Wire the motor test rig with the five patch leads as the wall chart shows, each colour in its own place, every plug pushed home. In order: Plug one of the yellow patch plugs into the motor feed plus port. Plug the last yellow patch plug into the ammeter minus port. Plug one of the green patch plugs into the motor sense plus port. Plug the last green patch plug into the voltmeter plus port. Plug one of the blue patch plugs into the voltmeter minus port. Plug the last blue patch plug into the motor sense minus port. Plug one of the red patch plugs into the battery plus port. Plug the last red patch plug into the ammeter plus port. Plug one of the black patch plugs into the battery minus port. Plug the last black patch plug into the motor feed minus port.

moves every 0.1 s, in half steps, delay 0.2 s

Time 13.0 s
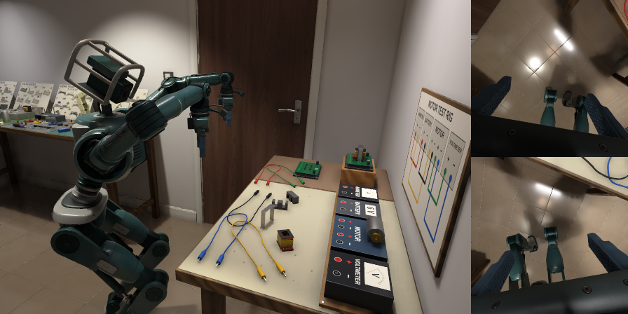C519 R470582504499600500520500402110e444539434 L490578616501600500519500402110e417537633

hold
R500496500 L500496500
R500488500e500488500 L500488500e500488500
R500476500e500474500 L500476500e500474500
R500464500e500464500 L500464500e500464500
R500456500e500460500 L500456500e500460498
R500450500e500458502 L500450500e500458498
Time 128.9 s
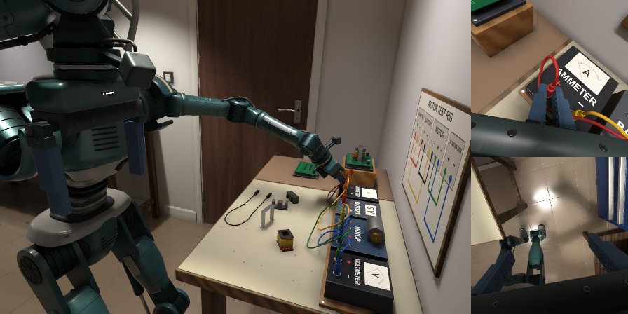C519 R461539331499600500465500406110e394509307 L602607495570570515521500402010e502547523

L500500500
L500496500
hold
L500494500500500500512
hold
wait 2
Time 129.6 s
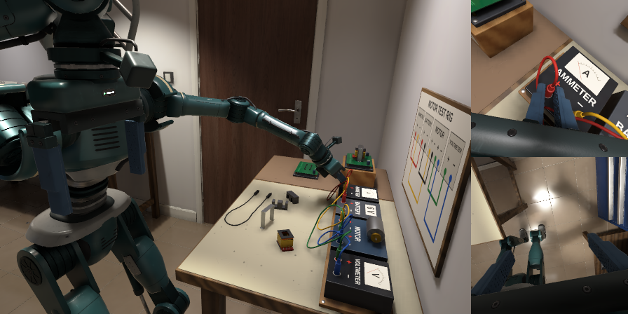C519 R461538331499600500465500406110e394509307 L602606495569570515521500402019e502547523

hold
hold
L476476495
L451452490502504500508e481468543
L427438490515516509500
L410440490528530522500
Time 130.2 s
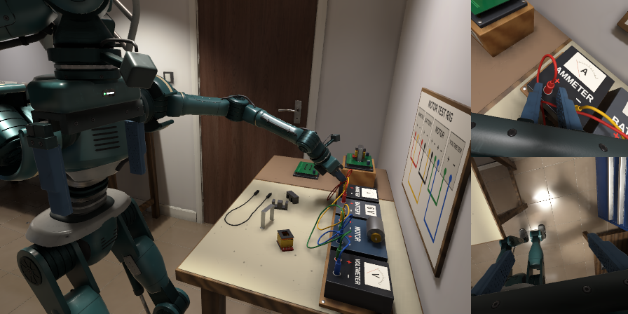C519 R461539331499600500465500406110e394509308 L599603494570570515521500402022e501545525

L409454494537542530500
L415472498542550535500
L423484499546552536500
L429492500548552536500
L433498499548552536500
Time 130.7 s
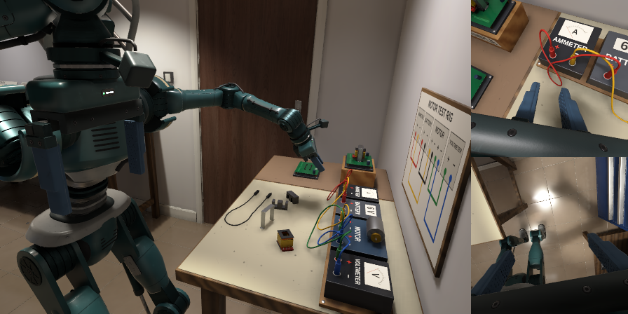C519 R461538331499600500465500406110e394509308 L576590492558580516484530406030e493536537

L437500500546552538500e503480494
L439504500546552538500
L441506499548552536500
L443510499548552536500
L443512499546552536500
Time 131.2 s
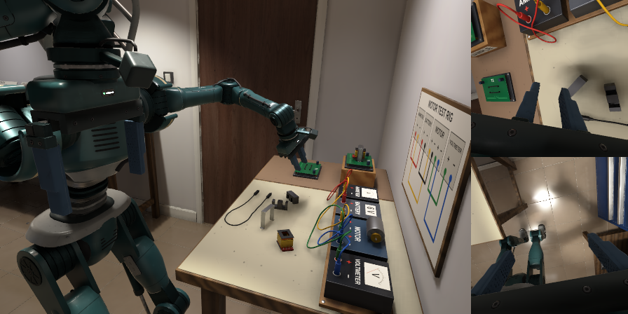C519 R461539331499600500465500406110e394509308 L559590492540587529432550446030e493532537

L444516497546552536500
L442520497546550536500
L440526496546550536500e520496471
L440534496544550533500e520498469
L440542496539544530500
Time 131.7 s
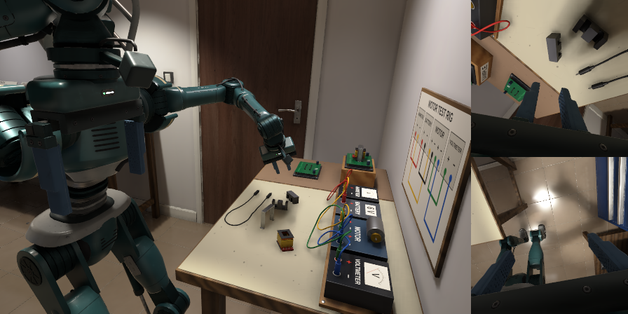C519 R461538331499600500465500406110e394509308 L543595491531581550406532507030e497531532

L444550495533536527500
L462552497523526519500
L478546500512516511500
L490528500
hold
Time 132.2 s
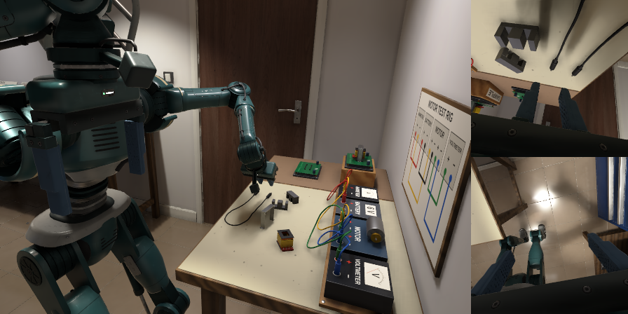C519 R461539331499600500465500406110e394509308 L529607490533571562411501545030e503534523

L500500498500500500500
hold
L502502502
L509512514
L515524527
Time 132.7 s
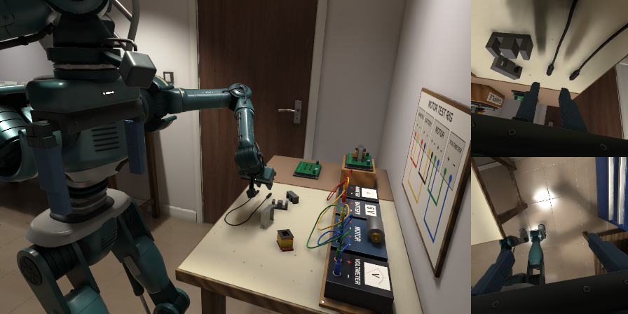C519 R461539331499600500465500406110e394509308 L529609490533571562412500547030e503535522

L519536536
L519542536
L515542527
L509540516500502500500
L504530509e504506493
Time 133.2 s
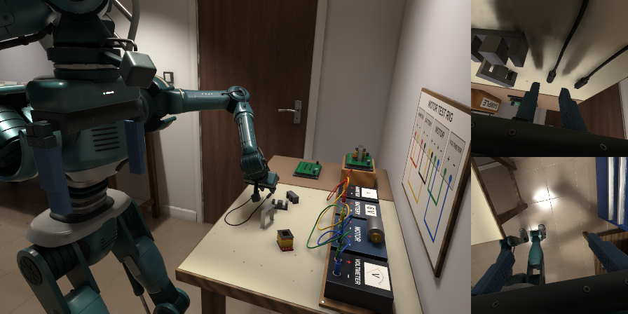C519 R461538331499600500465500406110e394509308 L533618498533571563412500547030e501538525

L502520502
L500510500
hold
hold
L500504500
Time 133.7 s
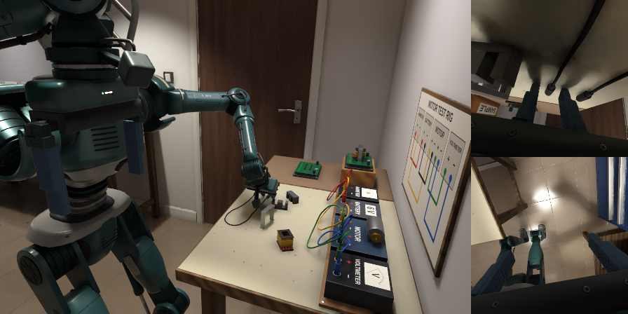C519 R461539331499600500465500406110e394509308 L534623500534570563412500547030e502540524

L500504500500500502470
hold
hold
L496502501
hold
hold
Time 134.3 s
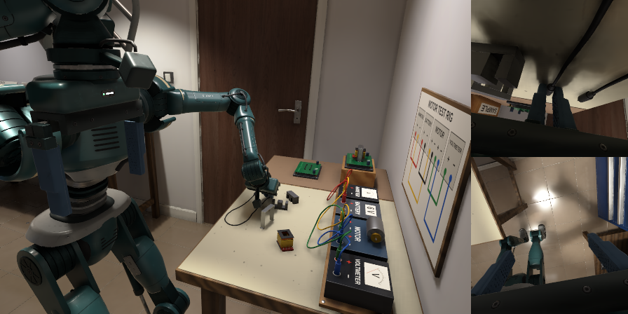C519 R461539331499600500465500406110e394509308 L535623499534570562412501548011e502540524

L497498504
L496476509
L496450520498500500500
L493430537494510499500
L492420553488520500500e416478608
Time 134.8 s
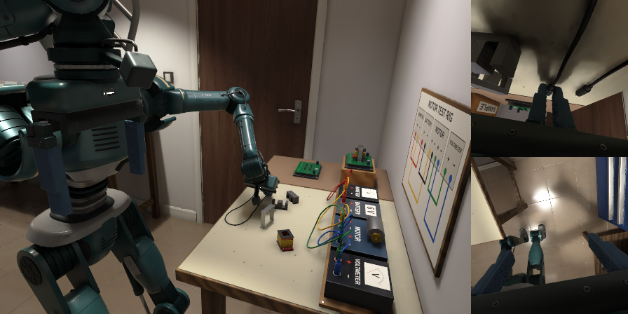C519 R461539331499600500465500406110e394509308 L534619501534571562412500548010e501539526

L492418560484532501500e375490626
L496418562482540500500
L504416562477544504500
L512410564474544507500
L525406558473536511500
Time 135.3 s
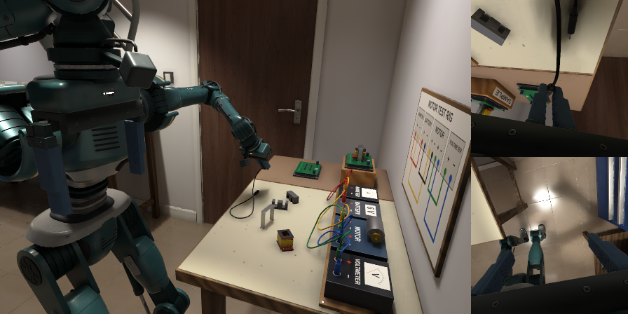C519 R461539331499600500465500406110e394509308 L532598516547578541428508569010e474535554

L541404551473526513500
L558408536470512517500
L569412522469498520500
L584424500469482522500
L596440478469468522500
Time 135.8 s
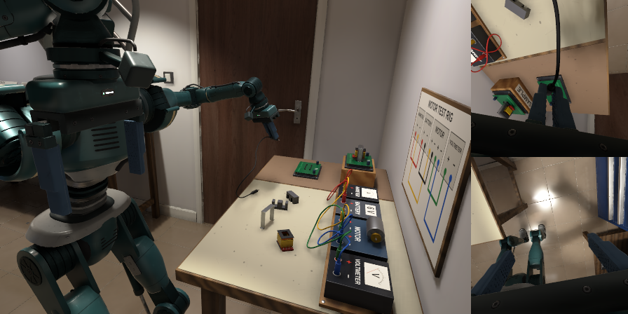C519 R461538331499600500465500406110e394509308 L542572529543590506443522579010e453541562

L600468457469454520500
L598498438468444518500e597448429
L588522426466438516500
L575534419467434514500
L557548409465432511500
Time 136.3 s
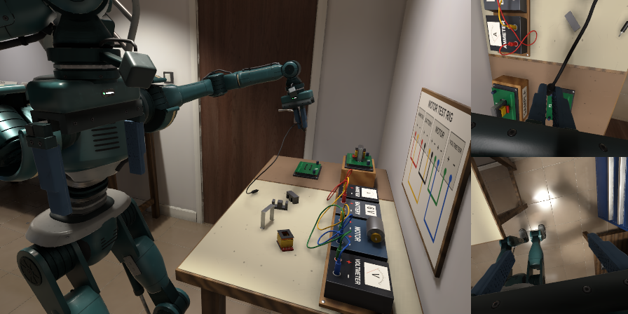C519 R461539331499600500465500406110e394509308 L568562519525596488415528544010e481526548

L540552402464432509500
L517542393464434507500
L496528383463436503500e502508500
L481506378461440501500e495498507
L477486379462444499500e495496505
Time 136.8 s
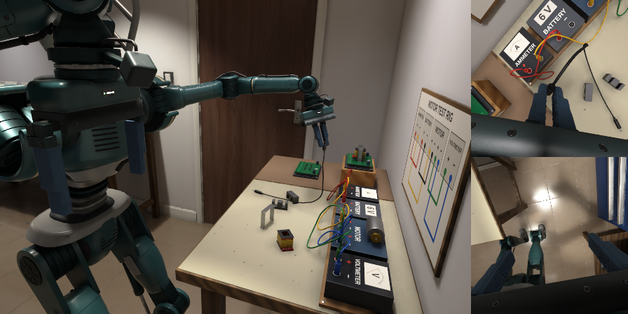C519 R461538331499600500465500406110e394509308 L579573492529591472405523477010e494527536

L489492382464448497500e508498489
L506510385466452495500e525498468
L526550409471460494500e528510463
L540584441475466493500
L539598469481472494500
